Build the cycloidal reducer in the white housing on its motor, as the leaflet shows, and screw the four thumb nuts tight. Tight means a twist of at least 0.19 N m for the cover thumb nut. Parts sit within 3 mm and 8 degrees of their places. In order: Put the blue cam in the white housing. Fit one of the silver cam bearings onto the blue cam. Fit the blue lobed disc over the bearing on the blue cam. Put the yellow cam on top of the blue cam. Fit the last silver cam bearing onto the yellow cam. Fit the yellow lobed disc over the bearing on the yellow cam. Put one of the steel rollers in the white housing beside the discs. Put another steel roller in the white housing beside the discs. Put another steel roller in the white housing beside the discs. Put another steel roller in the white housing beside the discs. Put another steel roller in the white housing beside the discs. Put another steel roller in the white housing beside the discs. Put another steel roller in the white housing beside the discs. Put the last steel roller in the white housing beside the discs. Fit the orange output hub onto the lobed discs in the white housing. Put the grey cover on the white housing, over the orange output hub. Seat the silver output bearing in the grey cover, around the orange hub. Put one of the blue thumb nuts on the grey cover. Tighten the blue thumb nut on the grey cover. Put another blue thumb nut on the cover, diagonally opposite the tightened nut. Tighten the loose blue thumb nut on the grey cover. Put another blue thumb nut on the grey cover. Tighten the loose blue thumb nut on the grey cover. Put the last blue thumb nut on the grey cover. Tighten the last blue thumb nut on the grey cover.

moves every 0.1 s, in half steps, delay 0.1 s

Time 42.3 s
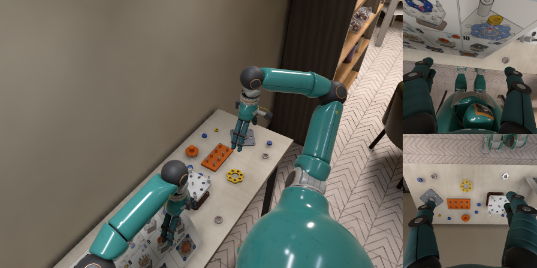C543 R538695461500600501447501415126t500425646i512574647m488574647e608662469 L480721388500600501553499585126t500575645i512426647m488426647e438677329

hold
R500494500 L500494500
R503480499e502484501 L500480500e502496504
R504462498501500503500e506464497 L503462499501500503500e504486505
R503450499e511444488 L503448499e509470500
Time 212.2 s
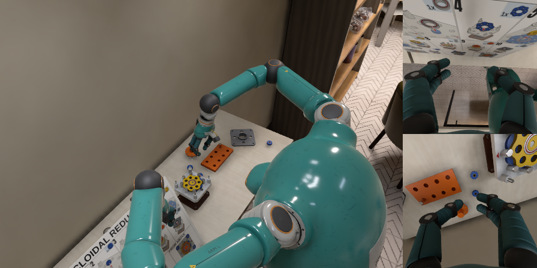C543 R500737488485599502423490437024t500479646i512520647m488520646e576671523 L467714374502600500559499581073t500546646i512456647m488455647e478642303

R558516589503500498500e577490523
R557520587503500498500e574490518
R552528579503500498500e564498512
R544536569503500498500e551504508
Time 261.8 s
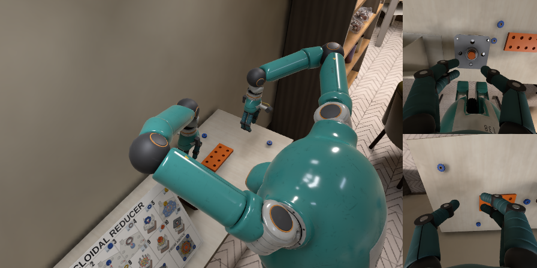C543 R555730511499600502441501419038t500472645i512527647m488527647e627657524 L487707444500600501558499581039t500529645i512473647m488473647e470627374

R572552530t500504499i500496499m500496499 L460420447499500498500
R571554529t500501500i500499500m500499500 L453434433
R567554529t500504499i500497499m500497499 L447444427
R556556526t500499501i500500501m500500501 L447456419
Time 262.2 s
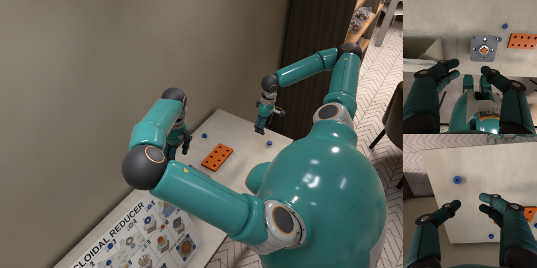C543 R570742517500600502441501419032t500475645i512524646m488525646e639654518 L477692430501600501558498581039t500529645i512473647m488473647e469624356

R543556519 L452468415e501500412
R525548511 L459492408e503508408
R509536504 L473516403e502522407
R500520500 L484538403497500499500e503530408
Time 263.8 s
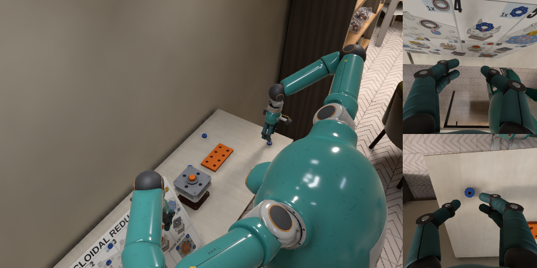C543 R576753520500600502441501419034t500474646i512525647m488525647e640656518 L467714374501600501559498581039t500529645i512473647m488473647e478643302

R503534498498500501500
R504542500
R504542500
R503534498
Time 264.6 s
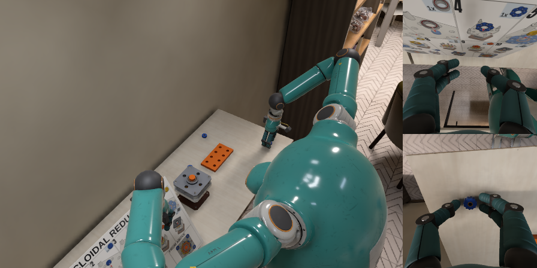C543 R578764520499600501441500419033t500474645i512524647m488525647e638661521 L467714374501600501559498581039t500529645i512473647m488473647e478643302

L500500500
R500504500500500500500t500504500i500495500m500495500
Rt500505500m500494500
hold
Rt500505500i500494500m500494500
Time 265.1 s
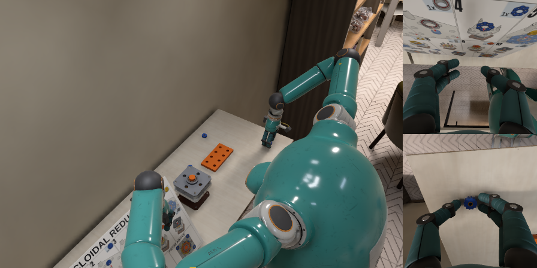C543 R578764520499600501441500419027t500477645i512522647m488521647e638661521 L467714374501600501559498581039t500529645i512473647m488473647e478643302

Rt500505500i500494500m500494500
Rt500505500i500494500m500494500
Rt500505500i500494500m500494500
Rt500501500i500494500m500497500
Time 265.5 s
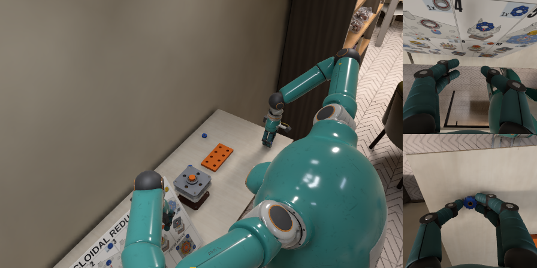C543 R578764520499600501441500419019t500480646i512517647m488515647e638661521 L467714374501600501559499581039t500529645i512473647m488473647e478643302

Rt500503499i500498499m500497499
Rt500506498i500496498m500496498
R502502499t500508497i500496498m500495498
R502486499
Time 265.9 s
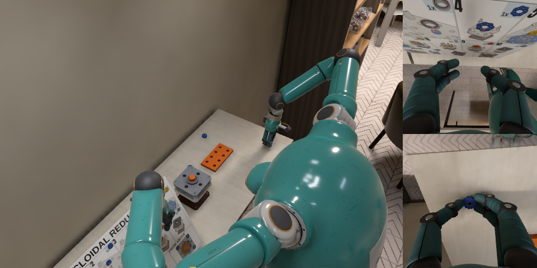C543 R578764520499600501441500419017t500480646i512515647m488514647e638661521 L467714374501600501559499581039t500529645i512473647m488473647e478643302

R499464498t500508497i500495498m500495498
R494438494t500507498
R486422487
R465422474
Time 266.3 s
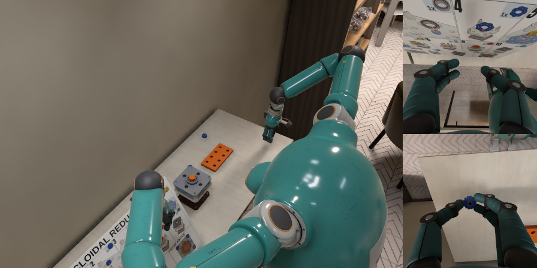C543 R576752519499600501441500419016t500481645i512515647m488514647e641655518 L467714374501600501559499581039t500529645i512473647m488473647e478643302

R441434457
R424456447e443518530
R416476442e420528536
R413484439
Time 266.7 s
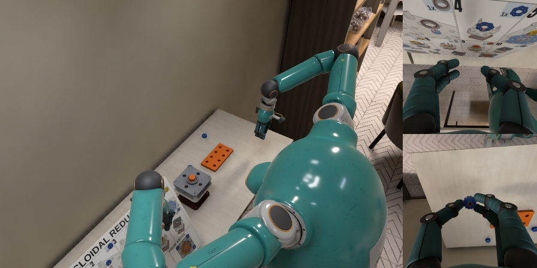C543 R561742508499600501441500419016t500481645i512515647m488514647e630658523 L467714374501600501559499581039t500529645i512473647m488473647e478643302

R413482439
R414484438
R413484436
R412486437
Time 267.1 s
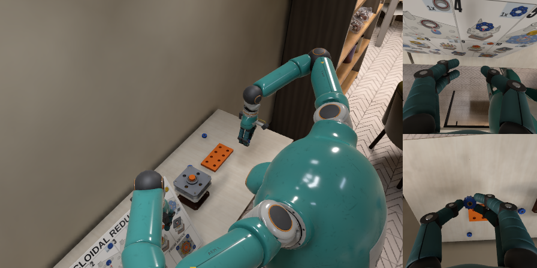C543 R541738494499600501441500420016t500481645i512515647m488514647e607666528 L467714374501600501559499581039t500529645i512473647m488473647e478643302

R413484439e383514493
R413484439e384508483
R412484437e388508474
R413484439e393506466
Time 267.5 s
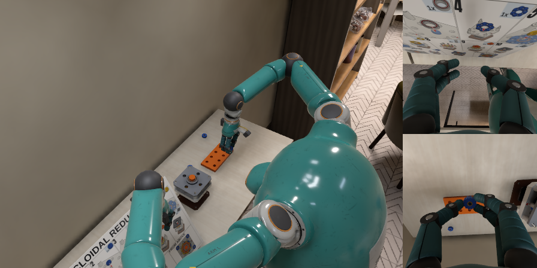C543 R522734481499600501441500420016t500481645i512515647m488514647e581668525 L467714374501600501559499581039t500529645i512473647m488473647e478643302

R414484438500498500500
R414486438
R412484437
R412484437
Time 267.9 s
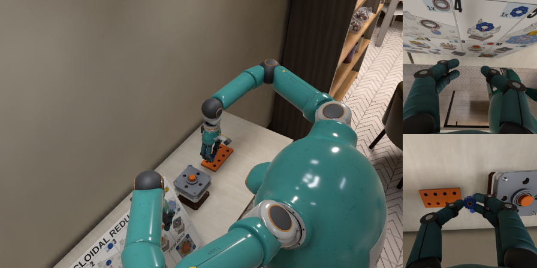C543 R505731469499600501441500419016t500481645i512515647m488514647e565669518 L467714374501600501559499581039t500529645i512473647m488473647e478643302

R412484437
R413486439
R414488438498500501500e429492423
R419496442e436494424
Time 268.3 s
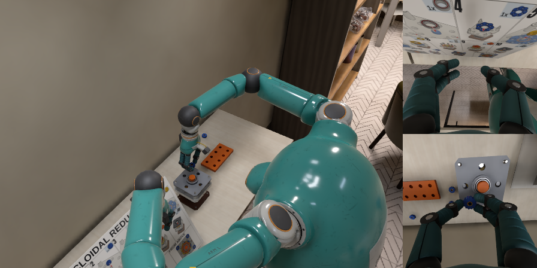C543 R485728455500600501441500419016t500481645i512515647m488514647e546669503 L467714374501600501559499581039t500529645i512473647m488473647e478643302

R427508449
R453526467
R479532487
R495524498
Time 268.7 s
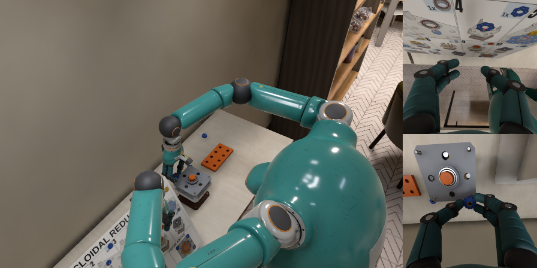C543 R472732446499600500441500419016t500481645i512515647m488514647e534671488 L467714374501600501559499581039t500529645i512473647m488473647e478643302

hold
hold
hold
hold
hold
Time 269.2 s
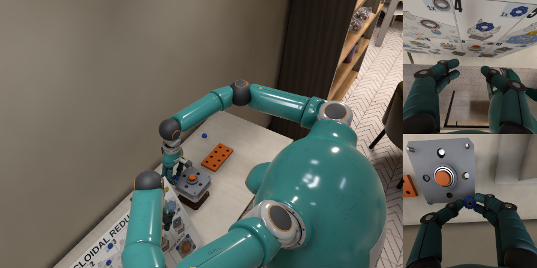C543 R472733446499600500441500419016t500481645i512515647m488514647e534671488 L467714374501600501559499581039t500529645i512473647m488473647e478643302

hold
R500502500
R500504500501500502500
R500506500
R498508501503500501500
R498508501
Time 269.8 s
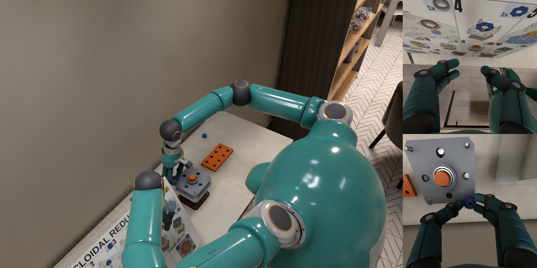C543 R472734446498600501441500419016t500481645i512515647m488514647e534672488 L467714374501600501559499581039t500529645i512473647m488473647e478643302

R500508500
R500508500
R500508500
R500506500
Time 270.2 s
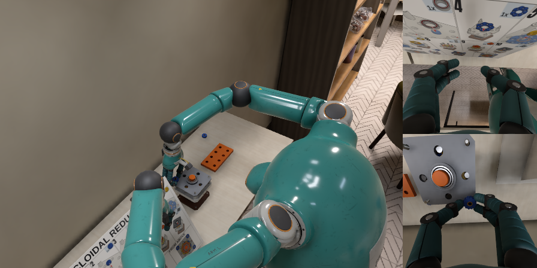C543 R472736446498600502441500419016t500481645i512515646m488514647e534673488 L467714374501600501559499581039t500529645i512473647m488473647e478643302

R500504500
R500504500
hold
hold
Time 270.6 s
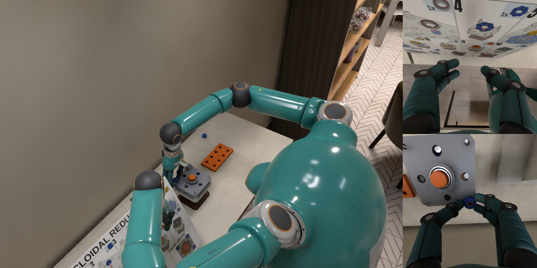C543 R472737446498600502441500419016t500481645i512515647m488514647e534673488 L467714374501600501559499581039t500529645i512473647m488473647e478643302

R500502500499512498500t500510497i500493498m500493498
R498502501501528497500t500511496i500492497m500492497
R501502502501558497500t500512496
R501502502499588498500e500498500
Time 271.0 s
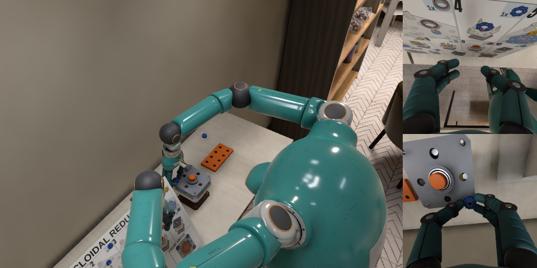C543 R472737446499600502430501429016t500481645i512515646m488514647e534674487 L467714374501600501559499581039t500529645i512473647m488473647e478643302

R501502502500600500500t500511496
R501500502500602500500
R500500500500604500500
R500502500500604500500e501498502
